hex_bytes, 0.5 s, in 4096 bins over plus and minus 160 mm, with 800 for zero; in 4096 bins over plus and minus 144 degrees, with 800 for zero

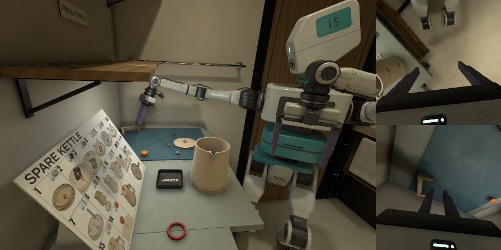R -278 376 1027, -34 91 -24, 54 -2 -84, 30. L 358 280 503, 0 100 0, 92 0 -40, 128. Base. Camera 1261, 2 35 94, 100 -5 0

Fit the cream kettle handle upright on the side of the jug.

6EF4919608257F8848C3F800800800800800800000800800800
